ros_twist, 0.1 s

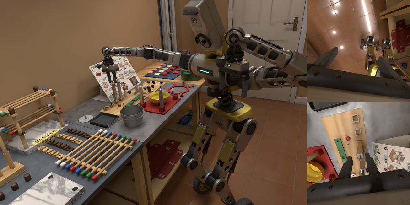R 417 -589 179, -1 2 -100, 49 -87 -2, 35. L 240 299 326, 0 0 -100, -8 -100 0, 110. Base. Camera 931 892 709, -44 -79 -43, -85 52 -10

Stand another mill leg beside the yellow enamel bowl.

right_twist: {linear: {x: -0.003, y: 0.002, z: -0.053}, angular: {x: -0.02, y: -0.02, z: -0.04}}
right_gripper: {position: 0.035}
left_twist: {linear: {x: 0.000, y: 0.000, z: 0.000}, angular: {x: 0.00, y: 0.00, z: 0.00}}
left_gripper: {position: 0.110}
cmd_vel: {linear: {x: 0.000, y: 0.000}, angular: {z: 0.00}}
